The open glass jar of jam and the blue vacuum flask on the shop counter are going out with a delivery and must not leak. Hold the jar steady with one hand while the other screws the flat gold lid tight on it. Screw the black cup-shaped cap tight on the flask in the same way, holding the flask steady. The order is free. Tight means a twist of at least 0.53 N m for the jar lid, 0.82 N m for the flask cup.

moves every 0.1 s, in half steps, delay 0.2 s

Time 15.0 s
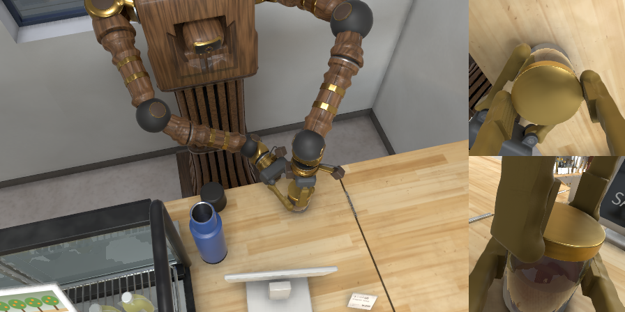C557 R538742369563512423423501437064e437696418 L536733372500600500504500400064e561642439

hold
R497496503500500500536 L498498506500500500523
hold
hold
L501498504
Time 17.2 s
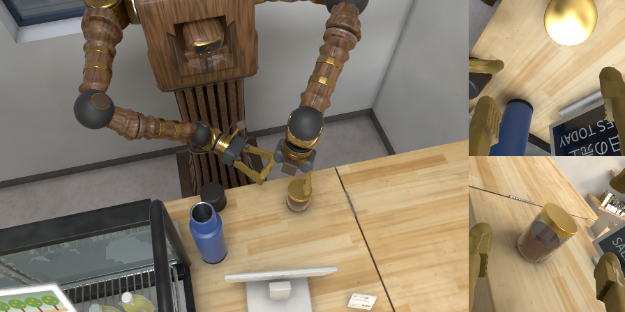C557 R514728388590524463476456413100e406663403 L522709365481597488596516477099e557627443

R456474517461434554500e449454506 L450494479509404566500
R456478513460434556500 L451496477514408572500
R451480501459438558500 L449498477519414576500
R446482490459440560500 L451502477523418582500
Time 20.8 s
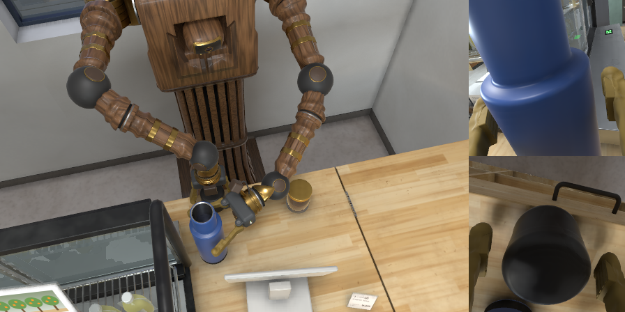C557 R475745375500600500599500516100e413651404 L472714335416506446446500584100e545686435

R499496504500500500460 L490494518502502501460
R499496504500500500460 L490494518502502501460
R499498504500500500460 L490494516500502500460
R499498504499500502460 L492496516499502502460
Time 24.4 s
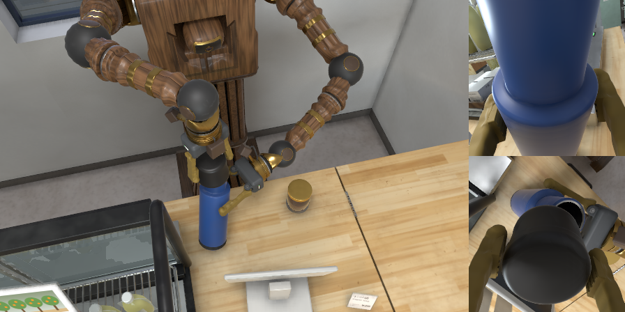C557 R481679360499600500579501562076e421628411 L477713357417504445445504584079e568691449

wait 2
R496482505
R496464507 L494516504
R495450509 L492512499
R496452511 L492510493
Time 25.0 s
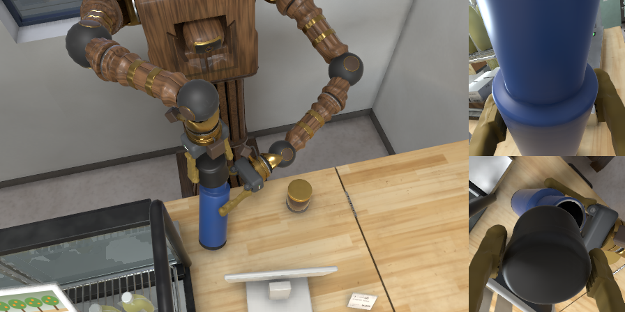C557 R481677360499600500579501562076e421627411 L477713357417504445445504583079e568691448

R497466509500498500500 L489506482
L487502475
L485500470
L485500468506500502490
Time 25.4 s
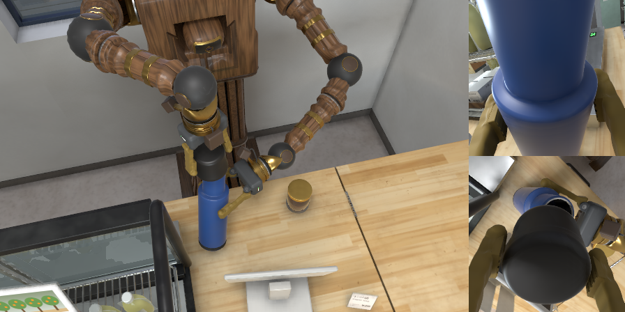C557 R481670360500600500579500562076e423625413 L476712354416505445445502584077e566689446

L485500468
L485500468
R496502511 L485502468502500501490
L487502468
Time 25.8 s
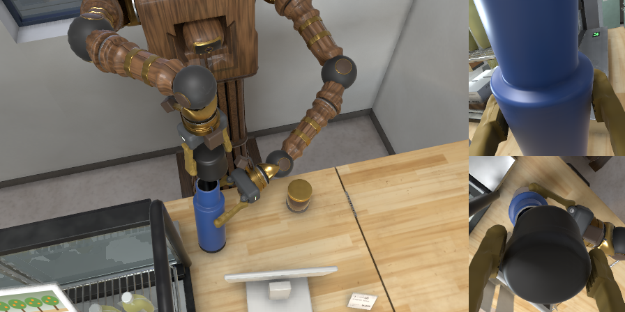C557 R481670360500600500579500562076e423625413 L474713348416506446446500584075e561687442

L489502477
L492500485
L496500492498498499490
L498498499
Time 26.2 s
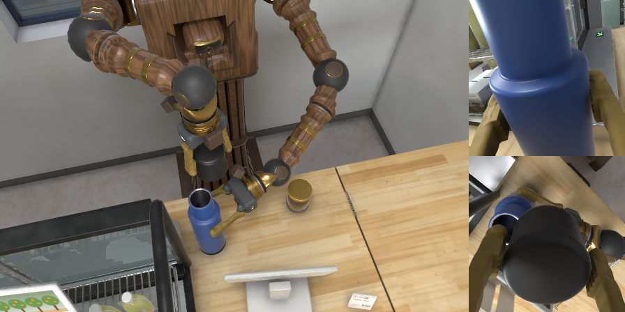C557 R481670360500600500579500562076e423625413 L473713343416506446446499584072e556686439

hold
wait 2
L500500506500500500500
R496502513
hold
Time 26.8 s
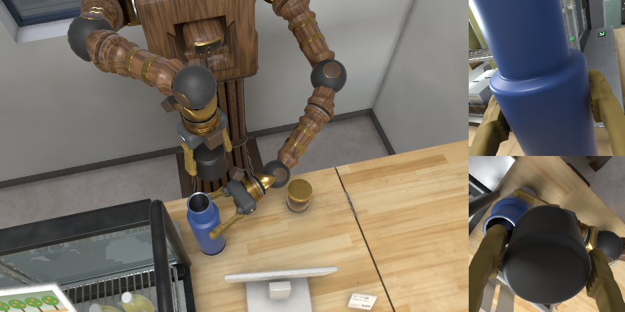C557 R481670360500600500579500562076e423625413 L473713342416506446445499584071e555686438

hold
hold
hold
L498500506498500499522
hold
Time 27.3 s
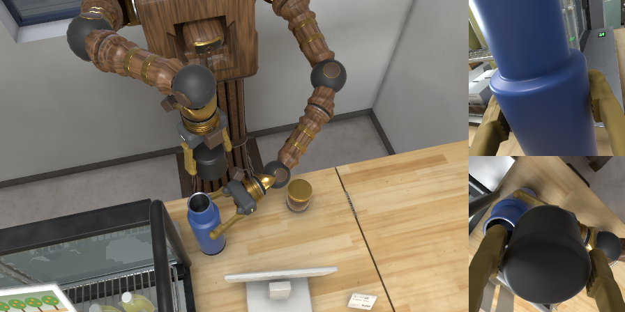C557 R481670360500600500578500562076e422625413 L473713342416506446446499584071e555686438

hold
hold
L497498508
L494500504
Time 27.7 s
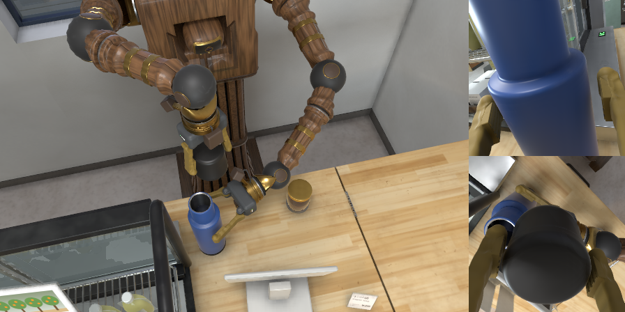C557 R481670360500600500578500562076e422625413 L472714342416505446446500584093e554686438

L489502503
L485502499
L484502499
hold
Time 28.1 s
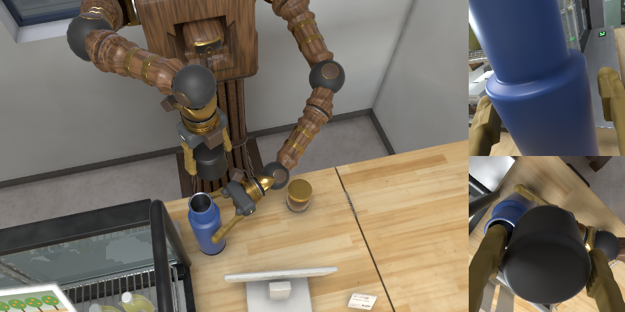C557 R481670360500600500578500562076e422625413 L471714342416505446446500584093e553687438

hold
L496500507
L497500508
L497500508502500501460
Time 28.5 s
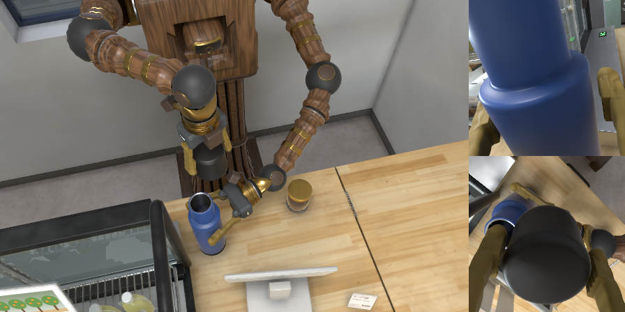C557 R481670360500600500578500562076e422625413 L470714341416505446446500584093e551687437

L499500508502500501460
L499498508500500500460
L499498508500500500460
L499498508500498500490
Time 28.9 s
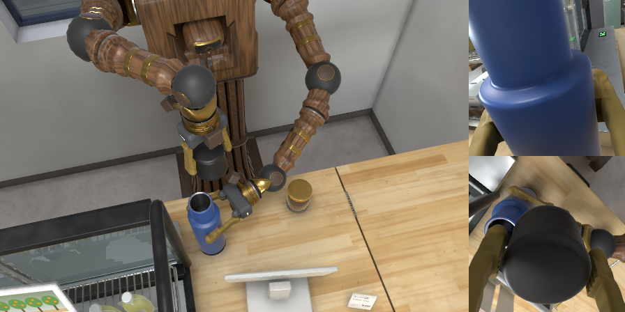C557 R481670360500600500578500562076e422625413 L470714341416505446446500584076e551687437

L499498508500498500490
L499496508500500500490
L499490508
L499480508
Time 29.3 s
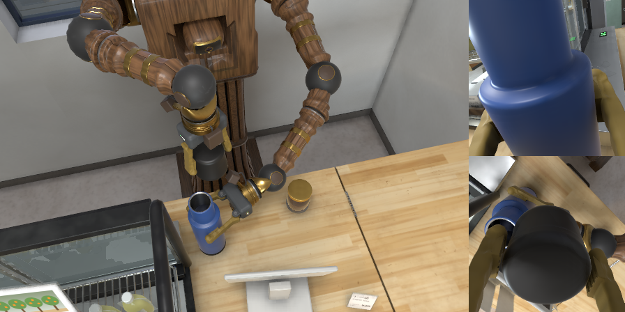C557 R481670360500600500578500562076e422625413 L470714341416505445445500584075e551687437

L499470508
L499466508
L499468508
L497476508
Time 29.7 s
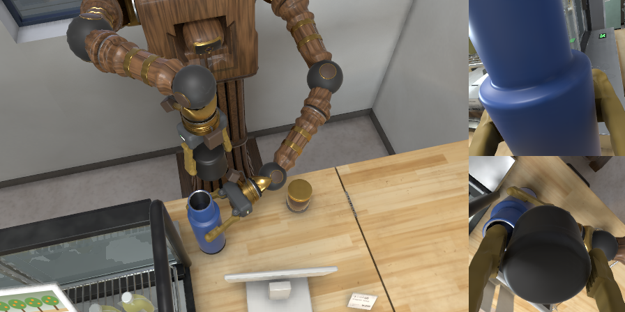C557 R481670360500600500578500562076e422625413 L470711341416505446446500584075e552685437

L500484506
hold
hold
hold
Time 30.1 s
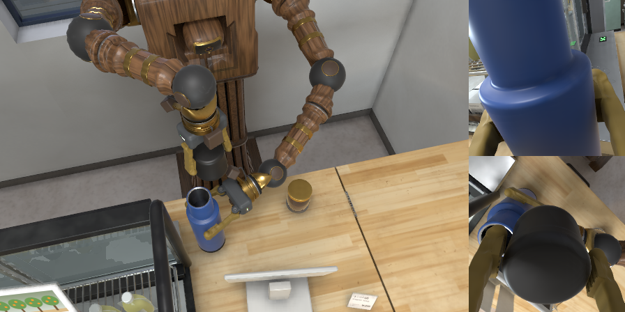C557 R481670360500600500578500562076e422625413 L470708341416506446446500584075e553683437

L501496515
L506496525
L510498539
L515498549
L519498557
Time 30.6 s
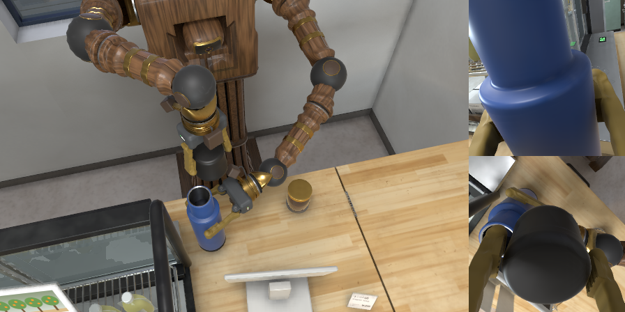C557 R481670360500600500578500562076e422625413 L471708342416506446446500584075e556683438

L521498562500500500500
L521502564
L520506561
R496510511 L516520547500500500500
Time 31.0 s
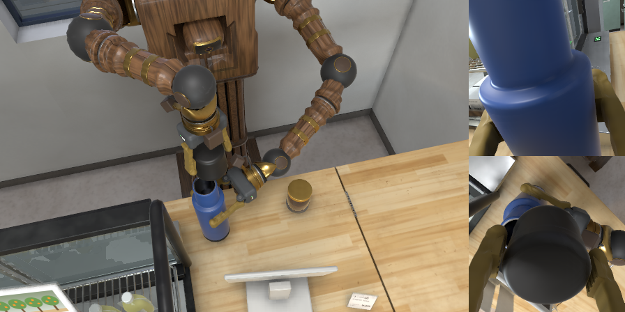C557 R481670360500600500578500562076e422625413 L474708350416506445445500584075e565685443

R497520509 L508532532
R497534508500500500500 L503536518
R497542508 L499530510
R497544508 L500518506
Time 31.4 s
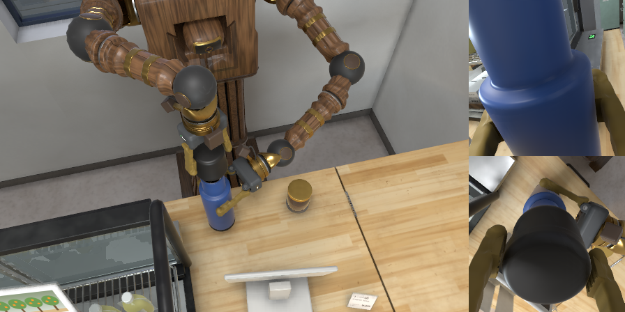C557 R481672360500600500578500562076e422626412 L476712357416506445445500584075e568689447

R497536509
R497524509
L498504506
hold
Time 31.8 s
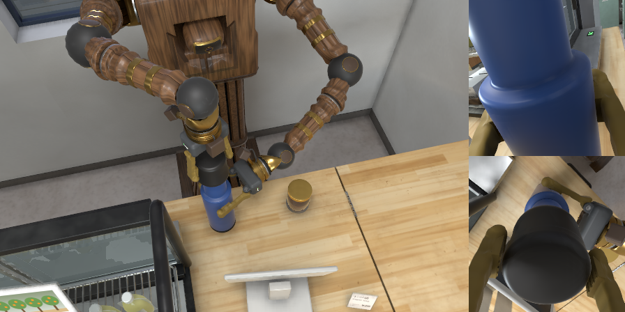C557 R481678360500600500578500562076e420628411 L477714357416505445445500584075e568690448

hold
hold
R494506504500498500500
R495516503500494500500
R495528503498492499500e534532492
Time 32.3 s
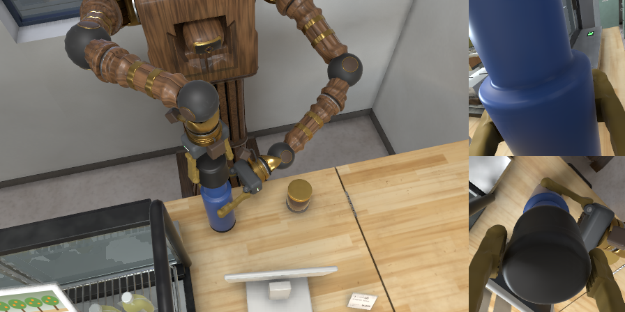C557 R481679361500600500578500562076e420628411 L476714357416506446445500584075e568690448

R496538505498490499500
R496546505498488499500
R496550505500486500500
R496550505500488500500
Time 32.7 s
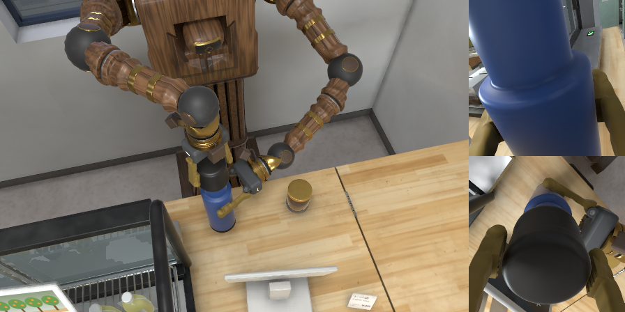C557 R481684360500600500575500566076e419630410 L476714357416506446445500584075e568690448

R496546505
R498538506498494499500
R498528506
hold
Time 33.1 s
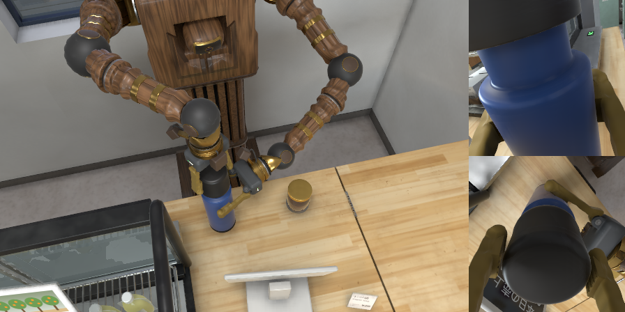C557 R481692360500600500571500570076e419633409 L477714357416506445445500584075e568690447

R496508505500500500500
hold
hold
R496502505500526500500
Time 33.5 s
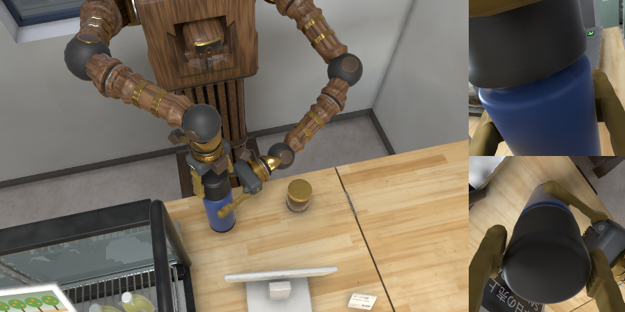C557 R481695360500600500570500571076e418634408 L477714357416506445445499584075e568690447

R496502505500554500500
R496502505500590500500
R496502505500614500500
R496502505500630500500
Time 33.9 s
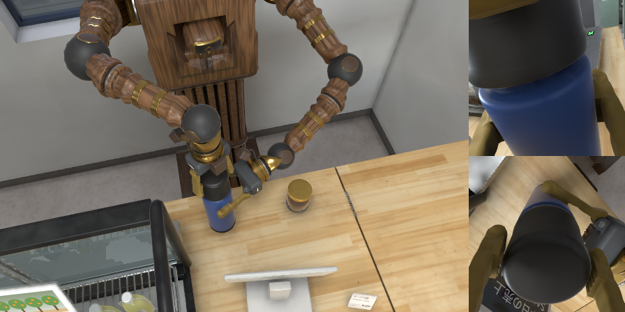C557 R481695360500600500581500559076e418633409 L476714357416506445445500584075e567690447

R496502505500638500500
R496502505500640500500
R496502505500640500500e543514504
R496502505500640500500
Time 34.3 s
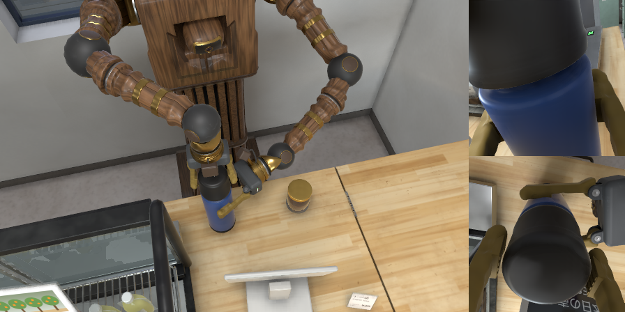C557 R481695360500600500600500494076e419631409 L476714357416506446445500584075e567690447

R496502505500642500500
R496502505500642500500
R494502504500642500500
R494502504500642500500
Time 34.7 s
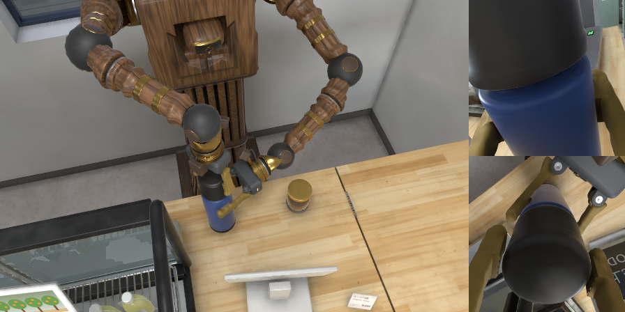C557 R481695360500600500568499426076e421628411 L476714357416506446445500584075e568690447

R496502505500640500500 L499504508
R496502507500640500500e544518500
R496502507500640500500e546516503
R496502507500642500500
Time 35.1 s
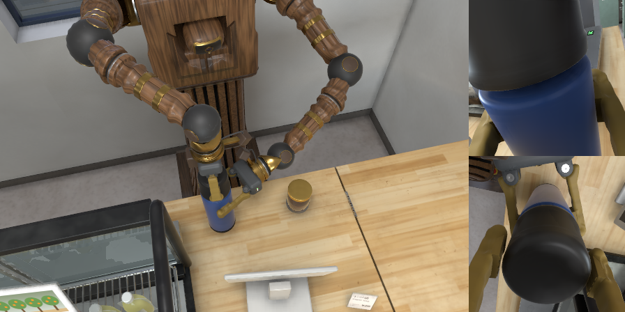C557 R481695360500600500497500400076e422626412 L476714357416506446445500584075e568690447

R496502507500642500500
R496502505500642500500
R496502505500640500500
R496502505500640500500e535538491
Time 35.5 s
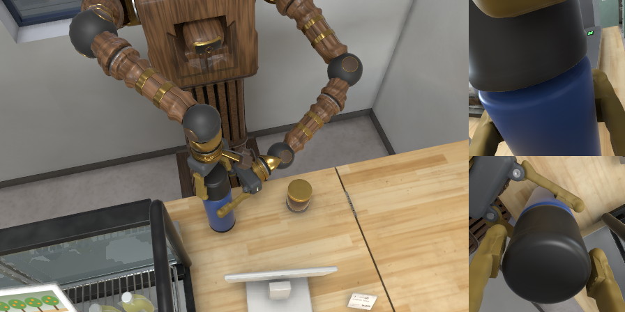C557 R481695360500600499428500430076e425623415 L476714357416506446446500584075e568690447

R496502505500640500500e526544485
R496502505500640500500
R496502507500640500500e524544485
R496502507500640500500e526542485
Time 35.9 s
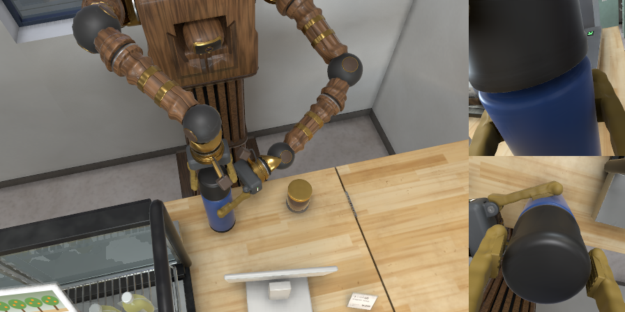C557 R481695360500600500400500500076e426622415 L476714357416506446446500584075e568690447

R497502508500640500500e524544485
R496502505500640500500e526544485
R498502506500640500500e527546484
R498502506500640500500
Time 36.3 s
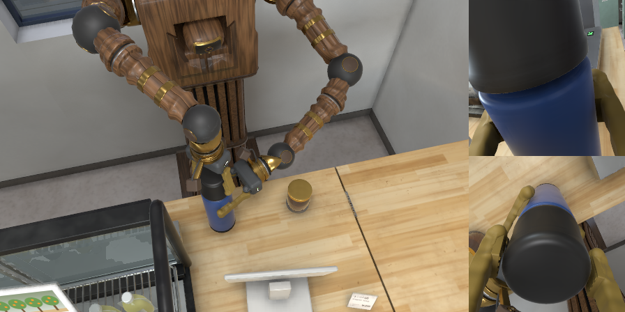C557 R481695360500600499428501569076e426622415 L476714357416506446446500584075e568690447

R498502506500638500500
R498502506500624500500
R498502506500608500500
R498500506500586500500
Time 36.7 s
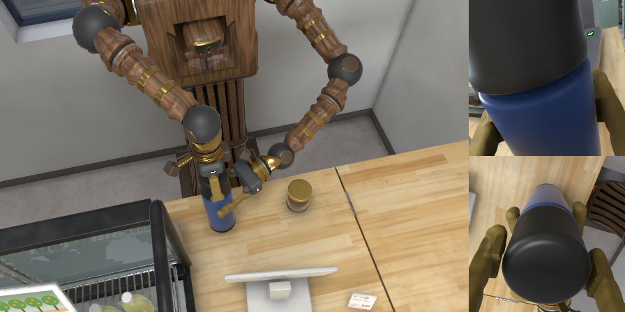C557 R481695360500600500495500600076e427621416 L476714357416506446446500584075e568690447

R496500505500570500500
R496500505500552500500
R496500505500542500500
R498500506500534500500
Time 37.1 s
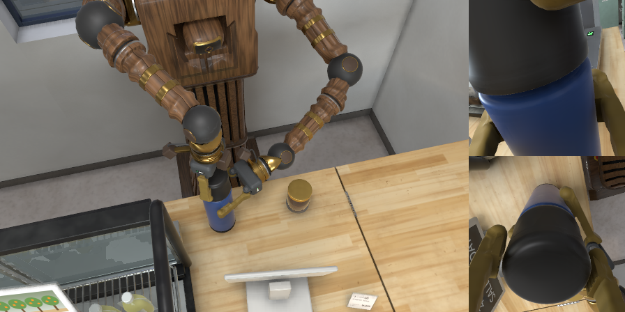C557 R481695360500600500541500591076e428620417 L476714357416506446446500584075e567689447

R498500506500528500500
R498500506500520500500
R499500504498514499500
R499500504500512500500
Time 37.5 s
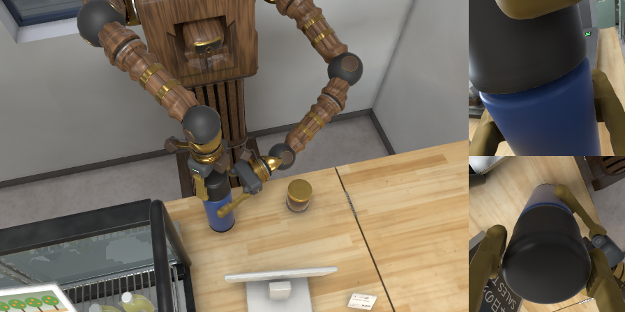C557 R481695360500600500555500584076e429620418 L477714357415506447447500585074e568689447

R499500504500512500500
hold
R496500505500500500500 L499498504500500500500
hold
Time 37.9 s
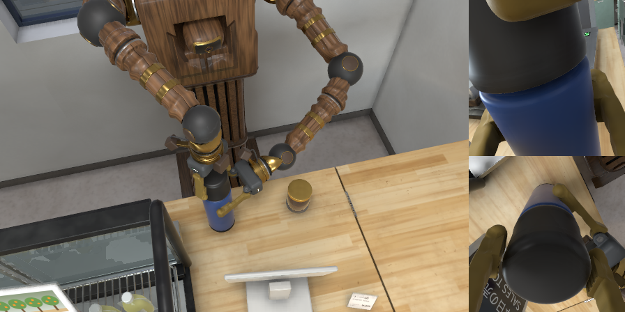C557 R481695360500600500558500582076e429620418 L477714357415506448448500585074e568689447

hold
R498500506
hold
R498500506500500500524 L501498504500500500525
hold
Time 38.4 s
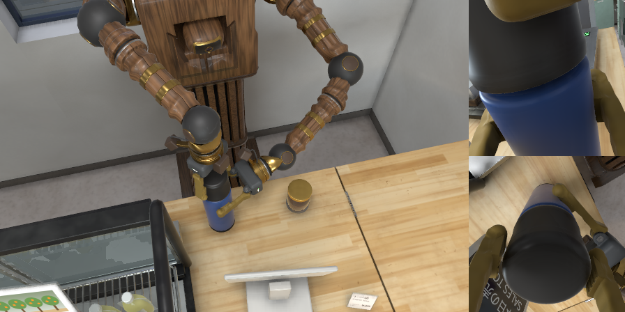C557 R481695360500600500558500582076e429620418 L477714357415506448448500585074e568689447

hold
L498500506
hold
R496482507 L510496514
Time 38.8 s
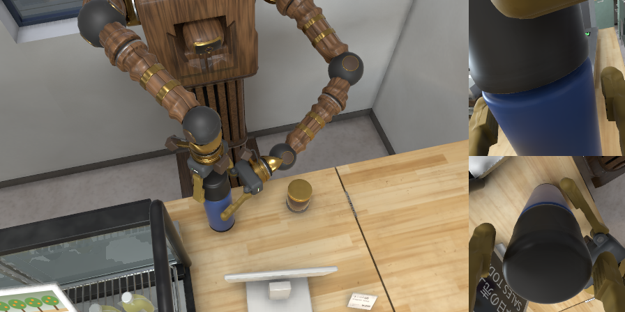C557 R481696360500600501558500582100e429620417 L477714357415506448448500585100e568689447

R496458507 L530490525
R494426513 L558484541
R489398521 L584476558
R475396544 L602472568
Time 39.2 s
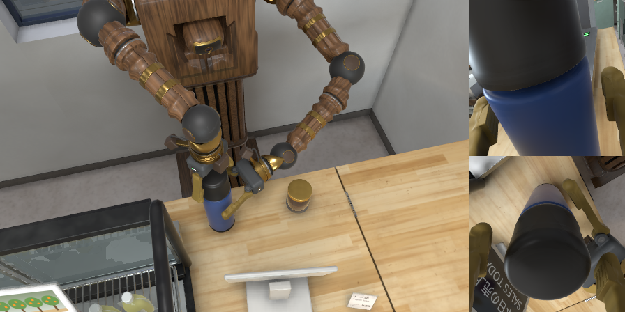C557 R481692360500600501558499582100e428618419 L479713359415506448448500585100e572688449

R456414574 L609470572
R447442590e458442537 L598472567
R449462584e467452535 L580476556
R463478561500500500500e487476521 L554484539
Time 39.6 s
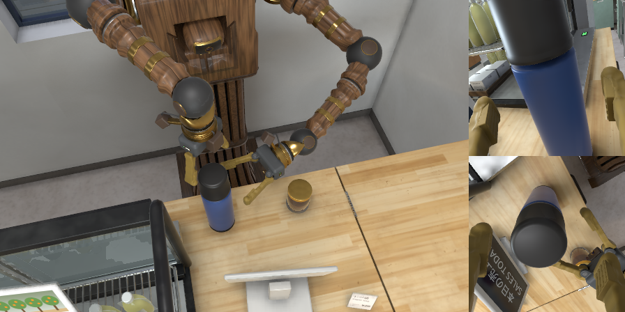C557 R477677367500600500558500582100e421606426 L495709368415506447447500585100e585682461

R479488537 L532492523
hold
R495498509
hold
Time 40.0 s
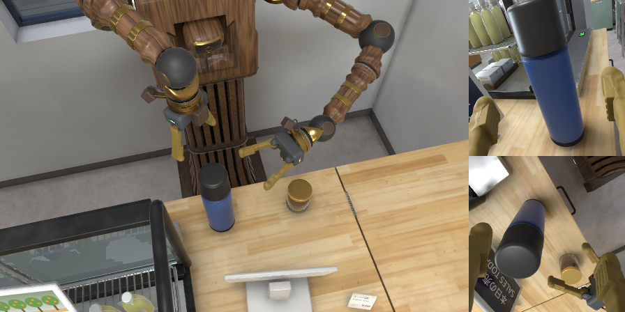C557 R471674376500600500557500582100e417599432 L504707374415506448447500585100e590679467

hold
hold
hold
hold
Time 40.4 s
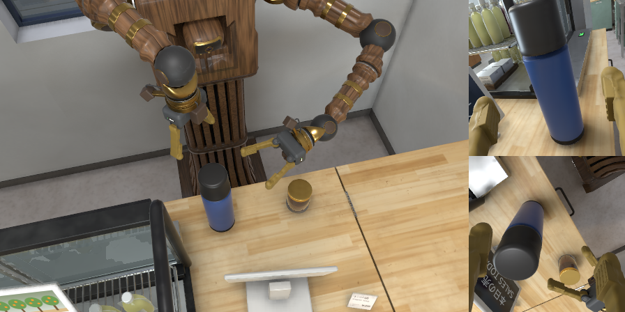C557 R471674376500600500557500582100e417599432 L504707374415506448448500585100e590679467

hold
L498500506
hold
hold
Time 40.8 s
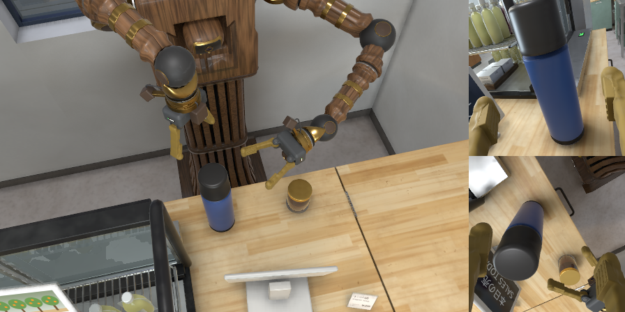C557 R471674376500600500557500582100e417599432 L504707374415506448448500585100e590679467

hold
hold
hold
hold
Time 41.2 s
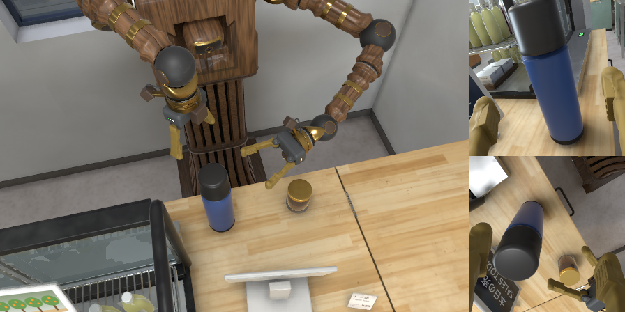C557 R471674376500600500557500582100e417599432 L504707374415506448448500585100e590679467

done
